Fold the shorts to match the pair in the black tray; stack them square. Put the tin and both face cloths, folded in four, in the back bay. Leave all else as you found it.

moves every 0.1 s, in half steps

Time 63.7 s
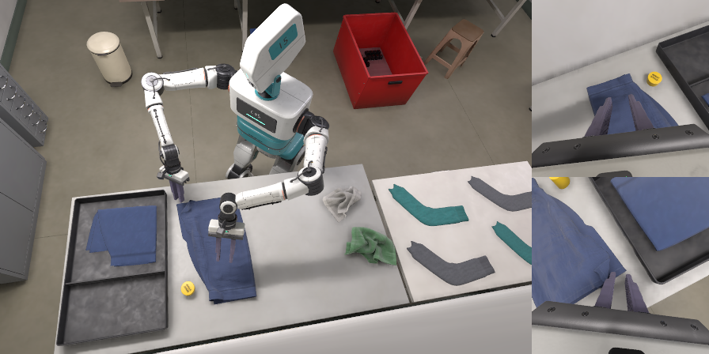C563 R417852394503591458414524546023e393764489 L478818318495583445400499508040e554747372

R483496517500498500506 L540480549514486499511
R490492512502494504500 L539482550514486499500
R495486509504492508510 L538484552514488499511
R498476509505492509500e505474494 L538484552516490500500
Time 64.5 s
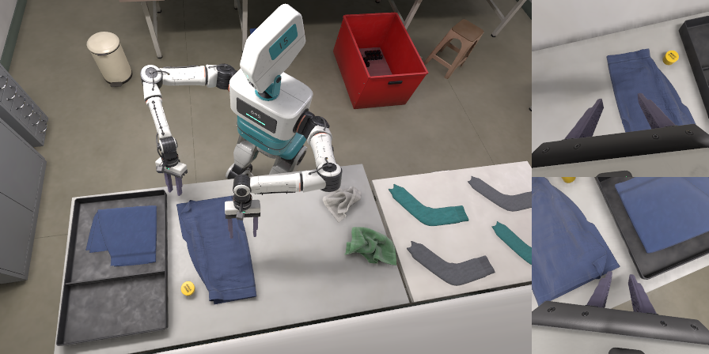C563 R414841399498593463408513537039e393757492 L495811341503593463401499490081e568740373

R507458504505494507500 L528492541510492500504e523488506
R506468502503494505500 L520494529508494499500
R503478503502496504500 L513496521506496499500
R502490501 L507498511
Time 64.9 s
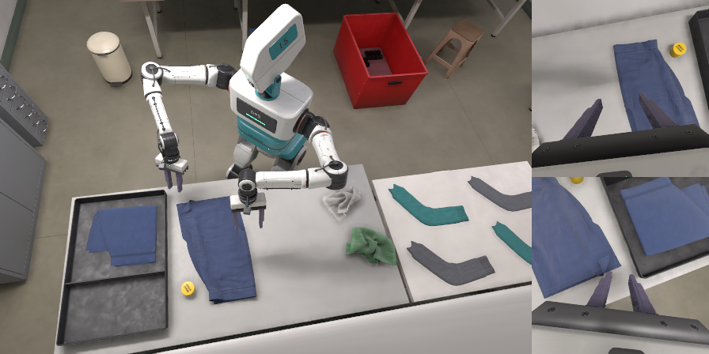C563 R415834399496594465406508533039e394753492 L500809348504595468401500485085e572739374

L503500503503498500500
L500500500
hold
R501500498500500500497
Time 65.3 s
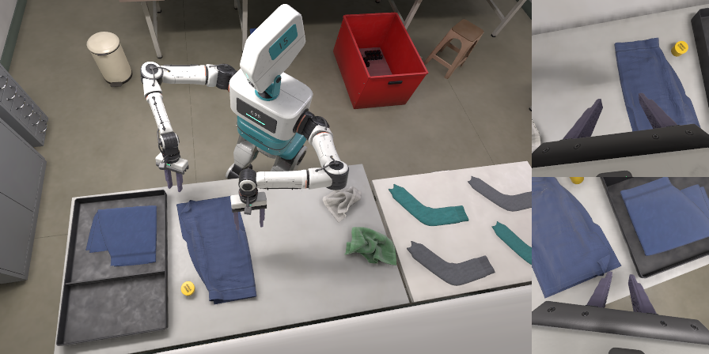C563 R416833399496594465406508533039e394753492 L501809349505595469401500484085e572739374

R506500492502502501500
R513502485502504501500
R522504474503506503500
R528508466503510503484
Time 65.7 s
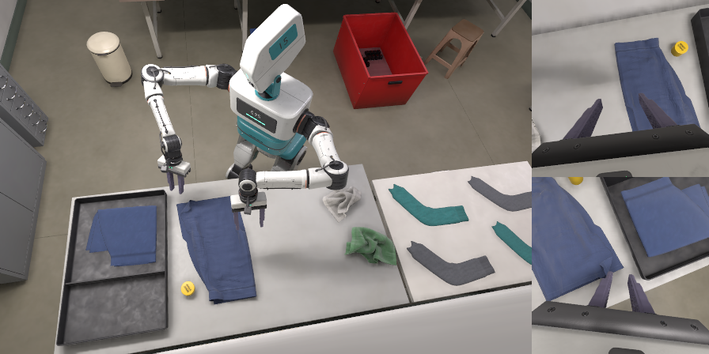C563 R418834396494594467407507536036e396753486 L501809349505595469401500484085e572739374

R531510463505512504500e528490440
R532512464503512505491e532490439
R532514464503510505500e533496441
R532518467505510504497
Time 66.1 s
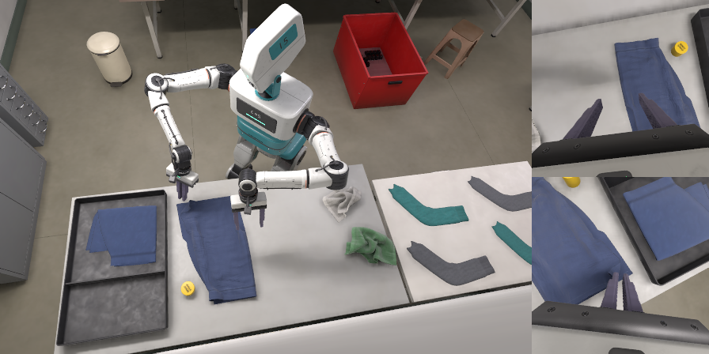C563 R425836388488595471410502544011e403751473 L501809349505595469401500484085e572739374

R532518467503510503500
R534518465502510501495
R536522465503510500500
R537528468504510498500
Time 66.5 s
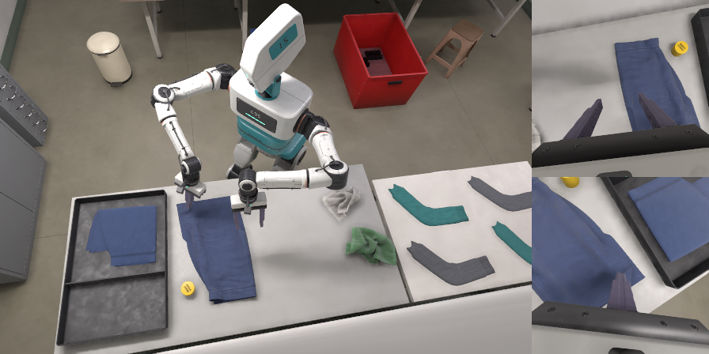C563 R433841380485596475414500551000e411754461 L501809349505595469401500484085e572739374

R530532476503510497500
R520536482501508498500
R510542490e517520480
R505544497e509516489
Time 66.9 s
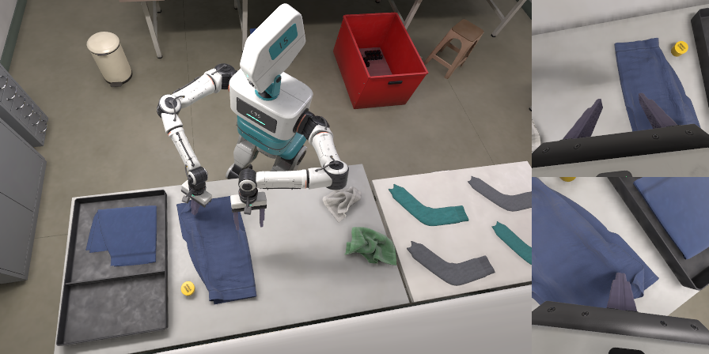C563 R438849376485596478417500556000e416759454 L501809349505595469401500484085e572739374

R500536500
R500526500
R500516500
hold
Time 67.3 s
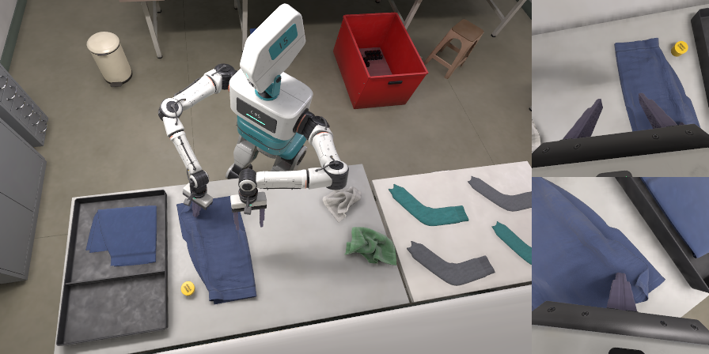C563 R438855376485596477417500556000e417762453 L501809349505595469401500484085e572739374

hold
hold
R496498502
R493498505
R489500507
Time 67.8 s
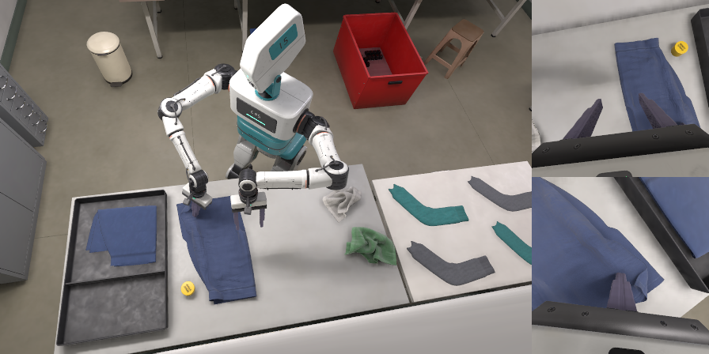C563 R437855377485596477417500556000e416762454 L501809349505595469401500484085e572739374

R487500510
R481500513
R477500515
R476500517
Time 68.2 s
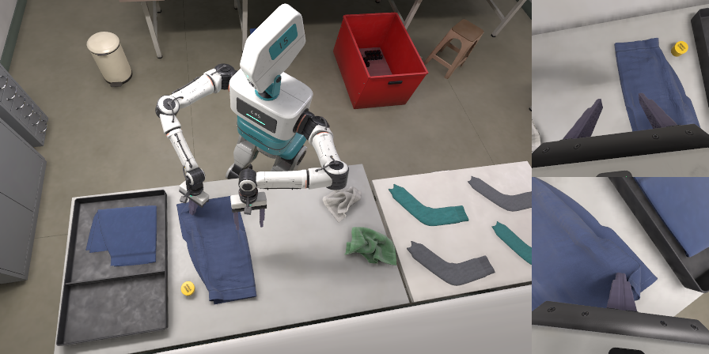C563 R433855379485596477417500556000e413762457 L501809349505595469401500484085e572739374

R474498515
R476498517
R474498515
R476498517e487492515
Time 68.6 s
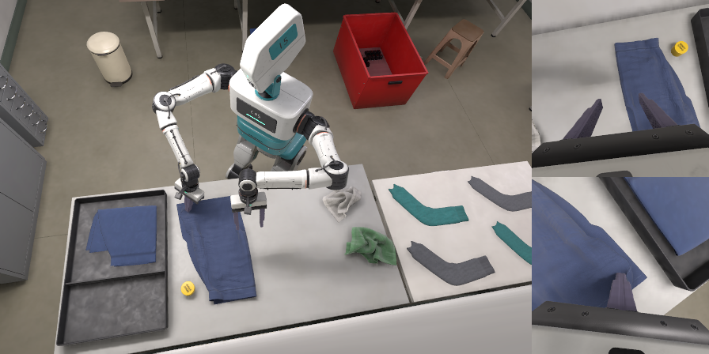C563 R428855383485596477417500556000e409761461 L501809349505595469401500484085e572739374

R476498517e486488520
R474498515
R474496515
R472496518
